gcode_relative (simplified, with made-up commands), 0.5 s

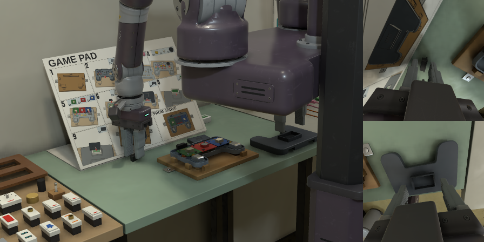R 156 -305 61, 0 0 -100, -20 -98 0, 72. L 439 10 23, 0 0 -100, -99 -11 0, 26. Base. Camera -493 962 546, 60 -74 -32, -78 -62 -4

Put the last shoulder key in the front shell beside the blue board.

T2 G91 G1 X0.3 Y0.2 Z-0.6 A0.1 B0.2 C0.0 S6.9
